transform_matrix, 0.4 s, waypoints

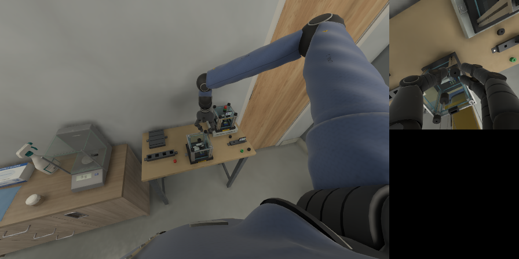R 707 -247 168, -2 -5 -100, -50 -87 6, 27, tips 0 -25 176, 15 24 178, -15 24 178. Base. Head -14 48. Camera 135 -26 858, 64 -16 -75, -25 -97 0
matrix: 0.868 -0.497 -0.023 0.707 -0.497 -0.866 -0.052 -0.247 0.006 0.056 -0.998 0.168; gripper: 0.027; thumb: 0.000 -0.025 0.176; index: 0.015 0.024 0.178; middle: -0.015 0.024 0.178
base: 0.000 0.000 0.000
head: -0.250 0.838

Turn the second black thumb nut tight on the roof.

matrix: 0.957 0.290 0.019 0.705 0.290 -0.955 -0.053 -0.248 0.003 0.056 -0.998 0.168; thumb: 0.000 -0.026 0.176
head: -0.249 0.838
